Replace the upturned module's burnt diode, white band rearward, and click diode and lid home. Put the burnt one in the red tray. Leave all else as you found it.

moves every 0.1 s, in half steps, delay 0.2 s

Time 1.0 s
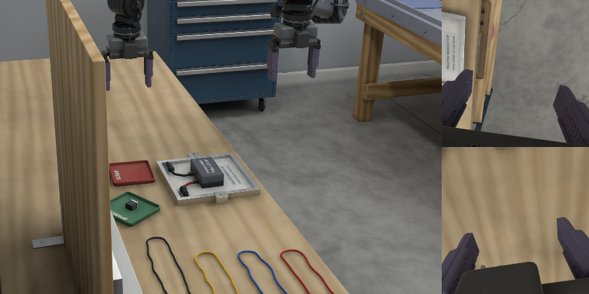C525 R445656674500600500405500468094e391558714 L546642662500600500595500531094e577616741

hold
R500496500 L500496500
R500484500e500484500 L500484500e500484500
R500468500e500468500 L500468500e500466500
R498454499e500456500 L501454498e500456500
R500448500e498448499 L500448500e500456496
R500454500e498454499 L500454500e499458497
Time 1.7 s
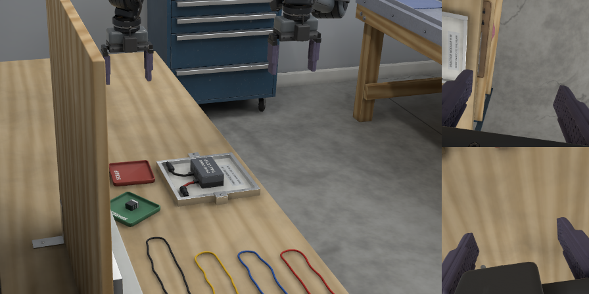C525 R445650674500600500405500468094e391554714 L546636662500600500595500531094e577613741

R500458500e500460500 L500458500e500460500
R501460503e500460500 L500460500e500460500
R500462500e500460500 L500462500e500460500
R501462498e500462500 L500462500e500460500
R500464500e500464500 L500464500e499462502
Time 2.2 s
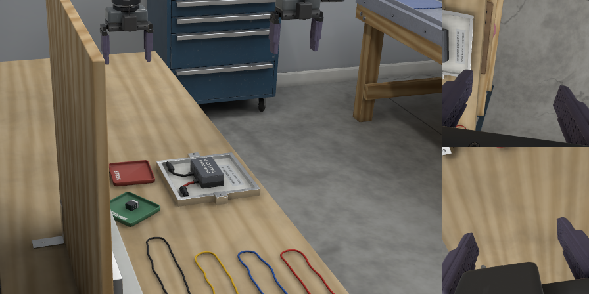C525 R445638674500600500405500468094e391541713 L546624662500600500595500531094e577601740

R500472500e502472501 L500472500e500464504
R500488500 Le500478504
hold
hold
hold
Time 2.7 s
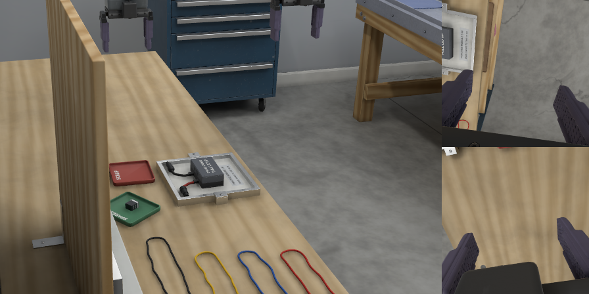C525 R445631674500600500405500468094e391533714 L546617662500600500595500531094e577591741

hold
L500498500
B504500497
B513501490
B523502483
B533502476
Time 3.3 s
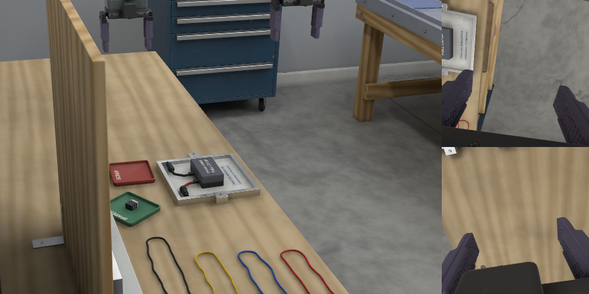C525 R445631674500600500405500469094e391533713 L546617661500600500595500531094e577591740

B541502470
B548502464
B554502459
B560502455
B563501453
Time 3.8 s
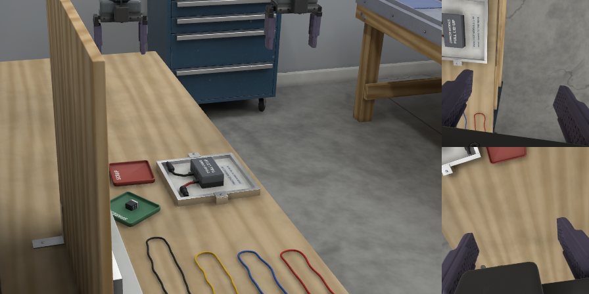C525 R442631665500600500403500477094e392533709 L542617644500600500597500523094e580591717

B566501451
B566502450
B565502450
B563502452
B561502455
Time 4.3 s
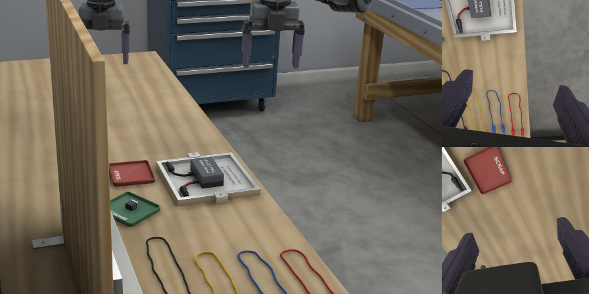C525 R433631647500600500400500497094e393533700 L526617606500600500600500503094e579591673

B556502459
B549502463
B541501468
B533501474
B525501481
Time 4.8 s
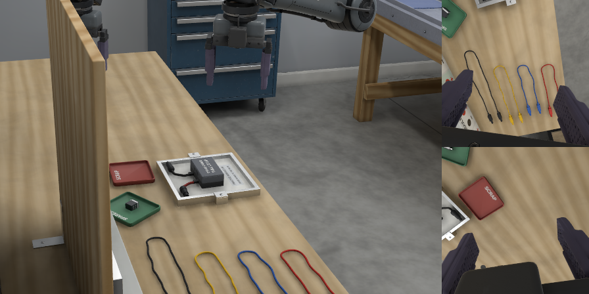C525 R422631633500600500401500514094e392533693 L508617577500600500599500486094e570591634

B516501489
hold
hold
hold
hold
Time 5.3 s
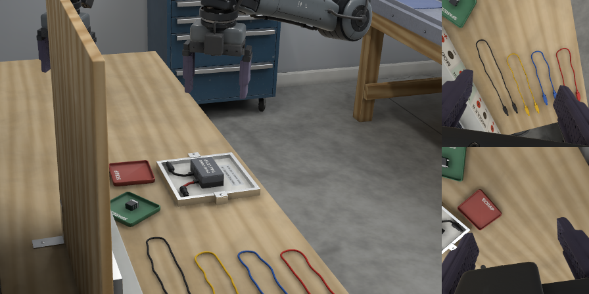C525 R418631628500600500402500520094e391533690 L499617567500600500598500480094e566591620

hold
hold
L499506506500502500500
L500514516500506500500
L500534537500514500500e517516519
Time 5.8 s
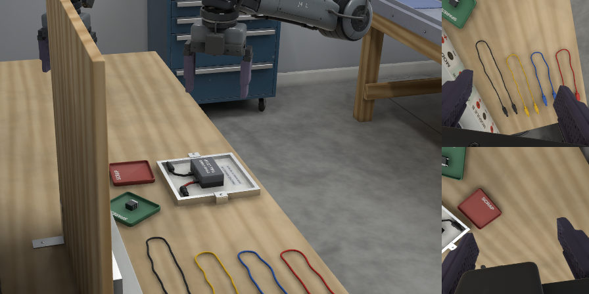C525 R418631629500600500402500520094e391533690 L500617568500600500598500480094e566591621

L498556556500522500500e524524534
L500570571500528500500
L499576580500532500500
L498578581500534500500
L498580581500534500500
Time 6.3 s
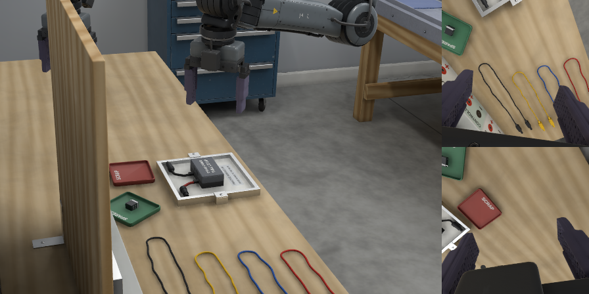C525 R418631629500600500402500520094e391533690 L500631582500600500592499461094e571596629

L498580581502534501500
L499578580502534501500
L500570571500540500500
L498560561500550500500
L497544546499564502500
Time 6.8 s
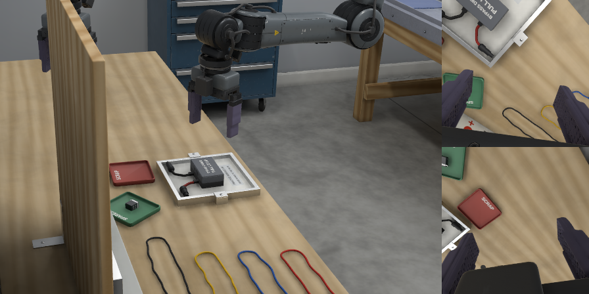C525 R418631629500600500402500520094e391533690 L499653604501600500574500433094e578602644

L500532532499576502500
L502526526500582500500
L500522525500584500500
L498522524500584500500
L501524523500584500500
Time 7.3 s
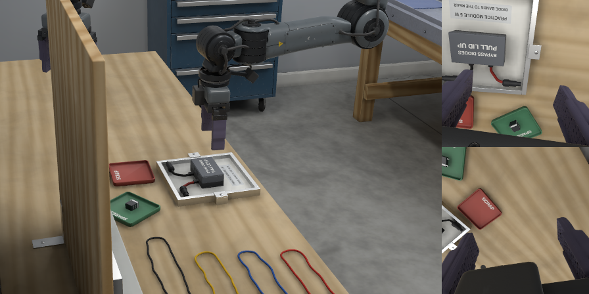C525 R418631629500600500402500520094e391533690 L499663615500600499514499401094e582603650

L499524522500584500500
L499524522500584500500
L499522522500584500500
L501522523500582500500
L500520521500572500500
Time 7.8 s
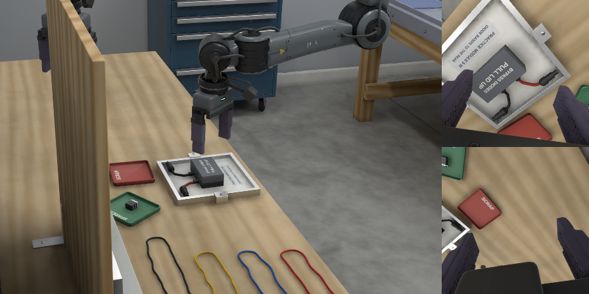C525 R418631629500600500402500520094e391533690 L499670622500600499437499423094e583603649

L499516518500558500500
L499510511500536500500
L500504504501518498500
hold
L500500500502500501500
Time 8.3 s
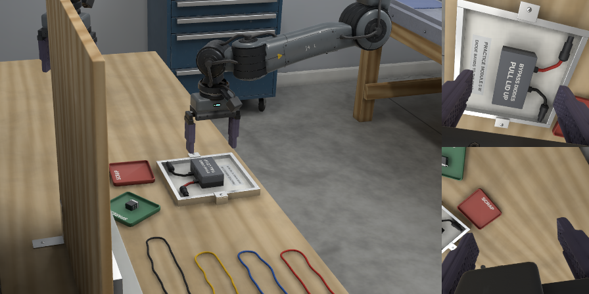C525 R418631629500600500402500520094e391533690 L499674626500600499406500467094e583603645

hold
L500500500500500500500
L497502501500500500478
L497510505
L496522511
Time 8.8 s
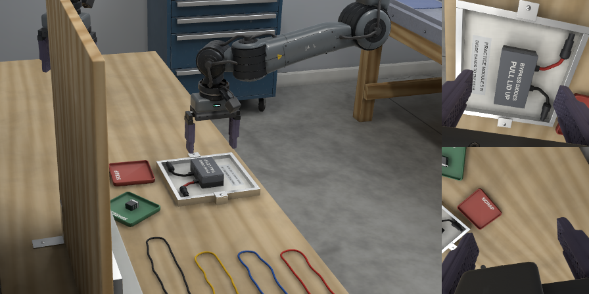C525 R418631629500600500402500520094e391533690 L499674627500600500405500469094e582603645

L492542518
L489558524
L492556518500502500500
L496544507
L499532502
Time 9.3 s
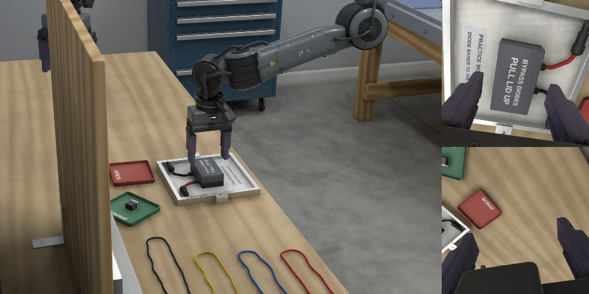C525 R418631629500600500402500520094e391533690 L497685631500600500405500469072e580602641

L499524502
L501516503
L500508500
hold
hold
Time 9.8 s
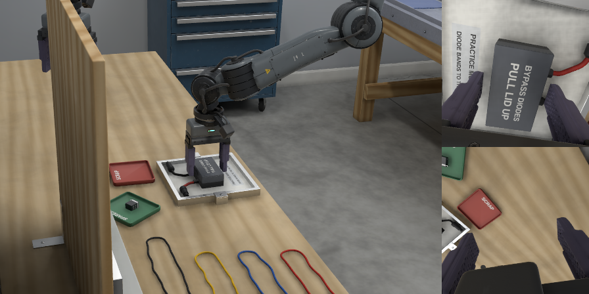C525 R418631629500600500402500520094e391533690 L496692632500600500405500469072e577601639

L500500500500500500460
L500500500500500500460
L500500500500500500460
hold
L500500500500500500460
L500500500500500500460
L500500500500500500490
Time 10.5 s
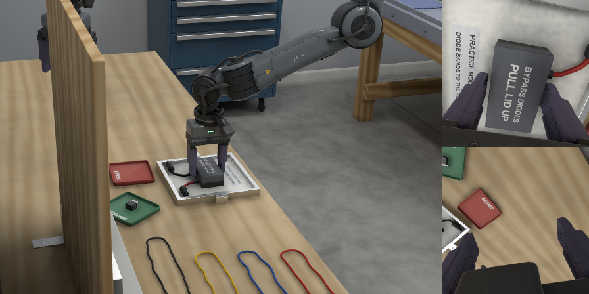C525 R418631629500600500402500520094e391533690 L496693632500600500405500469055e577601639

L500500500500500500490
L500500500500500500490
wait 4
L500498500
L500494500
L500486500
L500474500
L502466501
R502502501500500500476 L502458501
R511508501500498500500 L500454496
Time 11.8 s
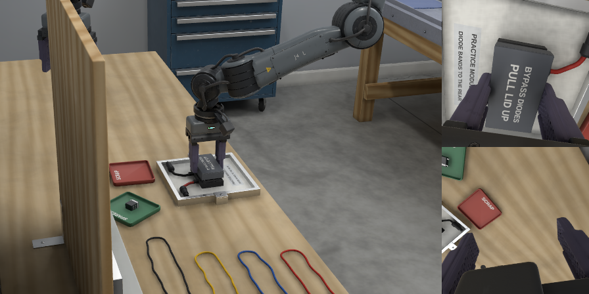C525 R418631629500600500402500520094e391533690 L496690632500600500405500469053e578601640

R527516501500494500500 L503458486
R555534503500490500500 L514472462
R578550507500486500500e520580488 L523488435
R593560506500482500500e524580477 L532498410e511498483
R597562506500482500500e528578470 L534500393e511496476
